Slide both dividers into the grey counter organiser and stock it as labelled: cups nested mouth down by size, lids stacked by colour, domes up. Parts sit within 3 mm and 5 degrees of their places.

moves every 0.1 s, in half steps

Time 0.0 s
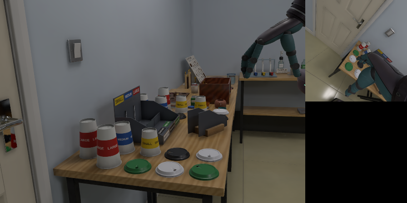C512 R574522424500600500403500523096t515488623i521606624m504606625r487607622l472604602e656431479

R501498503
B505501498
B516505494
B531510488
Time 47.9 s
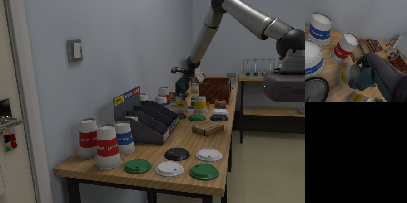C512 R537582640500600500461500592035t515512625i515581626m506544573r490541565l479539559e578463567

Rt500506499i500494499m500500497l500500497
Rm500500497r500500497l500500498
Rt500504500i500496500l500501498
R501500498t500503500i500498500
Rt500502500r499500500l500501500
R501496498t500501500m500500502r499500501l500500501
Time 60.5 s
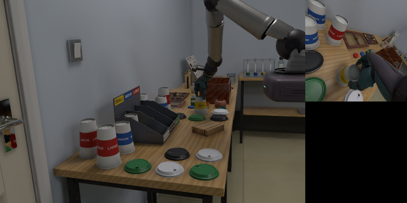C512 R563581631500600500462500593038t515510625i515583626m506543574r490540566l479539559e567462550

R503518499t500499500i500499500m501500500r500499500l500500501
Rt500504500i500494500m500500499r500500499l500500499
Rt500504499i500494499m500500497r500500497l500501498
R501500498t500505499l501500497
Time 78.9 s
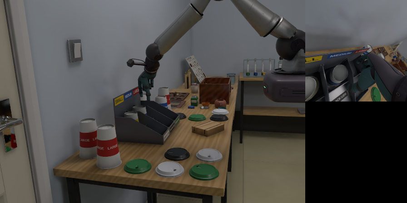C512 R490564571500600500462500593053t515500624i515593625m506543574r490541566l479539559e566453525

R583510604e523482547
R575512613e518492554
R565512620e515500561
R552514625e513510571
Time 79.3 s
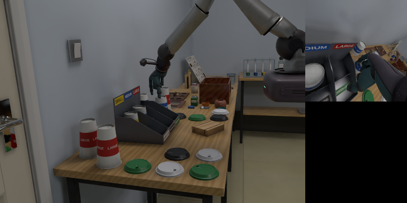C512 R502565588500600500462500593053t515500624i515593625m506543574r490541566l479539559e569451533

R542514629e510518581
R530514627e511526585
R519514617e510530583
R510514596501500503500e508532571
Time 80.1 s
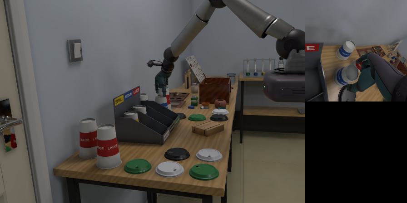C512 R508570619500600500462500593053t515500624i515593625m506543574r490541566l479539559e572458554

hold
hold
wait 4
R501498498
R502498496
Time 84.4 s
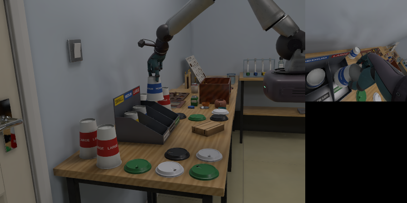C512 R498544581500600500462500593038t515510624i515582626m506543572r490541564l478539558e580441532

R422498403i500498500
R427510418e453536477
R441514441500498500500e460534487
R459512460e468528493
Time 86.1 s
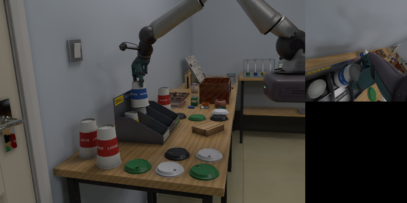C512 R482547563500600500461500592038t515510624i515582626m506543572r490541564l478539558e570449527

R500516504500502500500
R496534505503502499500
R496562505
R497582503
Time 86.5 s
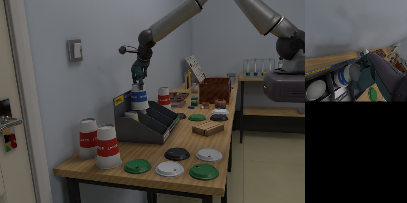C512 R481551564501600501462500593038t515510624i515582626m506543572r490541564l478539558e568451527

R502596501500500500500
R502598501
R503584499
R504566502
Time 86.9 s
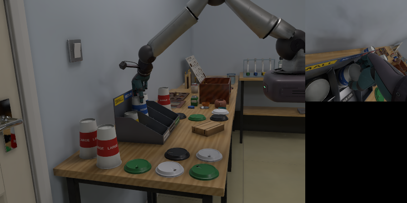C512 R481567564501600501462500593038t515510624i515582626m506543572r490541564l478539558e561459525

R503546499e481528503
R504532502
R504522502
R502514501t500502500i500498500
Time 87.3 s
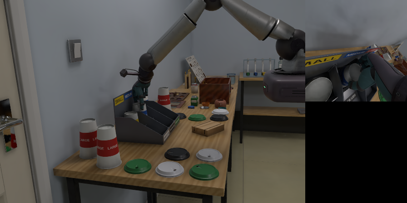C512 R481573564501600501462500593038t515509624i515582626m506543572r490541564l478539558e559463525

R502508501t500504500i500496500m500500499r500500499l501500499
Rt500505500i500494500m500500498r500500498l501501498
Rt500506500m500500497r500500497
Rl500501498
Rt500505500i501496500m500501498r499501498
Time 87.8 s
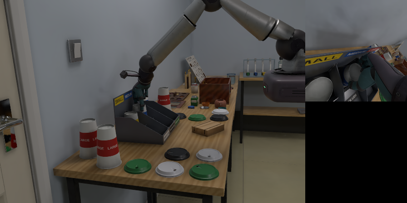C512 R481574564501600501462500593038t515509624i515582626m506544568r490541561l479540555e558463525

Rt500504500
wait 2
Rt500502500i500498500
Rt500501500i499500500
Rt500498500i500502500
Rt500496500i500504500
Rt500491500i500510500m500500502r500499501l500500501
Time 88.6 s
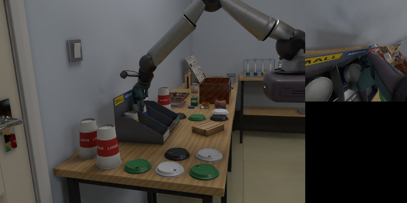C512 R481575564501600501462500593044t515506624i515585626m506544568r490541560l479540555e558463525

Rm500499504r500499503l500499502
Rt500496500m500499505r500498503l501498503
Rr500499503l501499503
Rm500500502r500500502
Rr500500502
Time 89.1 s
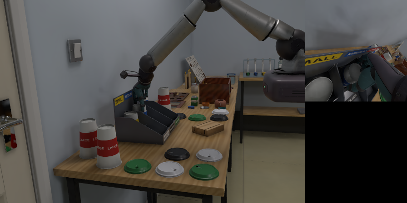C512 R481575564501600501462500593053t515500625i515593626m506543573r490540564l479539558e558463525

R502488501m500500501l500500501
R502472501r500500501
R507450505
R514430513
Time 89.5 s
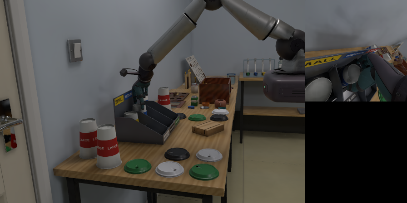C512 R481571564501600501462499593053t515500625i515593626m506543574r490540566l479539559e560461526

R527428527
R543440543
R557464564
R570486585
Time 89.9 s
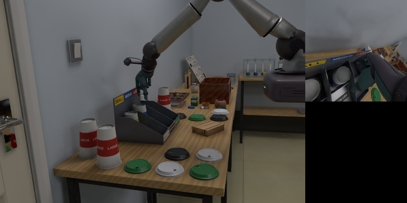C512 R486561570501600501462499593053t515500625i515593626m506543574r490540566l479539559e566454528

R573502604
R570510616e523490558
R559514624499500502500
R546514629
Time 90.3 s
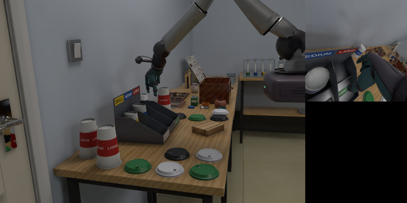C512 R497562587501600501462500593053t515500625i515593626m506543574r490540566l479539559e570451536

R530516635
R510514637
R491514636
R473514632
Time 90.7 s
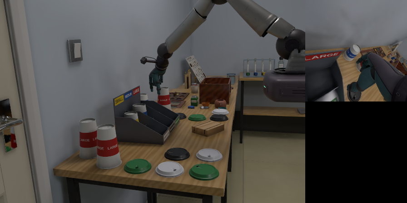C512 R500565609500600500462500593053t515500625i515593626m506543574r490540566l479539559e571456549

R457514628
R442512623
R434514611499500502500
R431514599
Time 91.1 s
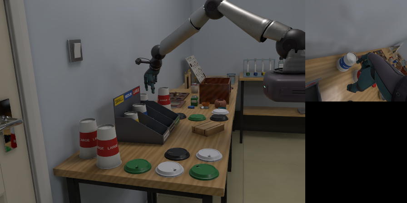C512 R491567629500600500462500593053t515500625i515593626m506543574r490540566l479539559e570471564

R442516577
R456514555
R471510536
R482506521
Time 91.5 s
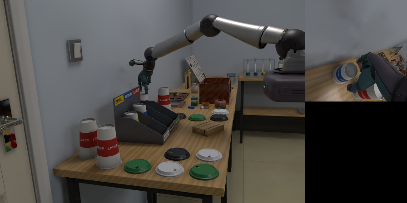C512 R483570640500600499462501593053t515500625i515593626m506543574r490540566l479539559e566488570

R489504510
hold
hold
hold
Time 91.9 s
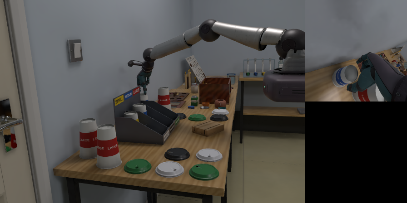C512 R482571642500600500462500593053t515500625i515593626m506543574r490540566l479539559e566492570

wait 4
R500496496
hold
hold
hold
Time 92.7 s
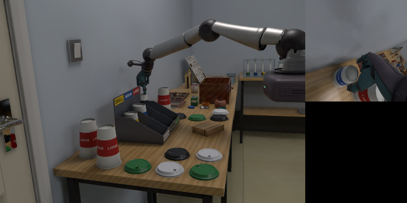C512 R481571642500600500462500593053t515500625i515593626m506543574r490540566l479539559e565492570

hold
R501514498t500510500i500491500
R502528496t500503500i500499500
R500538496t500505500i500497500m500500497r500500498l500501498
R501532498t500503500i500498500m500500501r500501500l501500500
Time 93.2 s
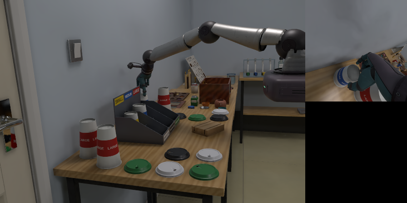C512 R481574641500600500462500593046t515506625i515590626m506543573r490540565l478539559e565494570

R501524498i500498500m500500501r500500501l500500501
R503516499t500503500i500498500
hold
hold
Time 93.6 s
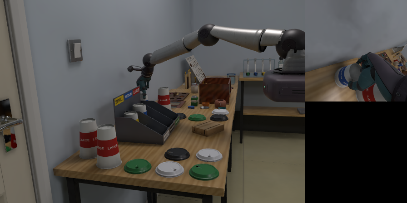C512 R481578641500600500462500593040t515509625i515586626m506543574r490540566l478539560e564497570

Ri500498500
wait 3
Rt500502500i500498500
Rt500499500i500503500
Rt501503500i501498500m500500499r500500499l501500499
Rt501504500m500500497r500500497l501500497
R503488497
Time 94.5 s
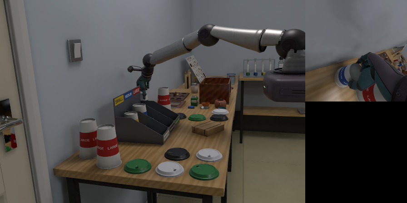C512 R481578641500600500462500593038t515511625i516585626m506543572r490540564l479539558e564497570

R504470495t500504500i500497500m500500497r500500497l500500497
R512448488m500500497r500500497e514448502
R529430473r500501498l500501498
R547418453m500500498
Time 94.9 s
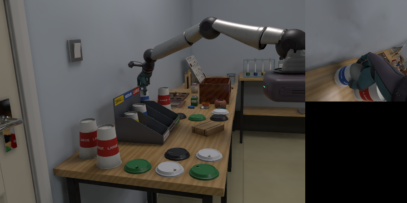C512 R483570639500600500462500593038t515511625i515585626m506543569r490540561l478540555e566489570

R561410435r500501499
R567406422r500501499
R566406413
R561412411
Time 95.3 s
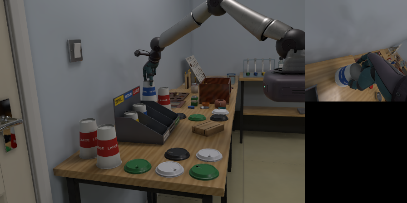C512 R493555627499600500462499593037t515512625i515585626m506543568r490541561l478540555e573465563

R554422410
R545440402
R538460388
R527474374i500496500
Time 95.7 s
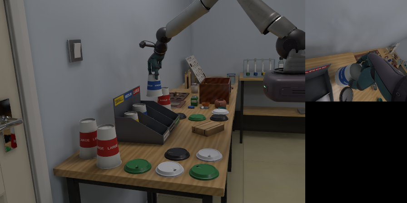C512 R500546610499600500462500593037t515512625i515585626m506543568r490541560l478540555e580449552

R514480364e516452428
R495482362
R479482364
R461484369t501503500
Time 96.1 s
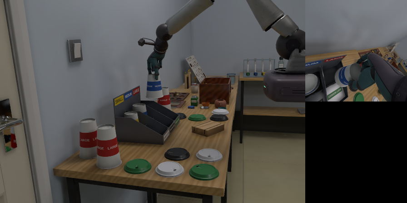C512 R499543588499600500462500593037t515512625i515584626m506543568r490541560l478540555e582442540

R446484374
R437490385
R433500399
R441508420
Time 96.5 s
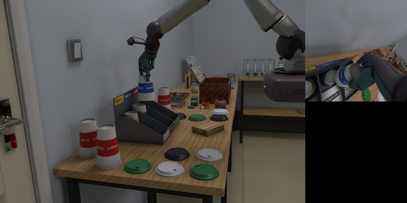C512 R488542570500600500462500593037t516512625i515584626m506543568r490541560l478540555e577443532

R454512441
R469510460e475522493
R482508477t499504500
R490504487
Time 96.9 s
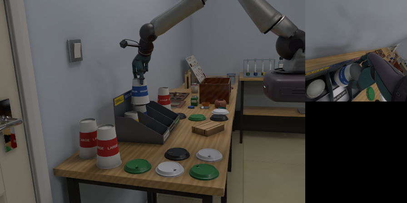C512 R482544563500600500462500593036t515512625i515584626m506543568r490541560l478540555e572447529

hold
hold
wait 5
R503498503
R505498504
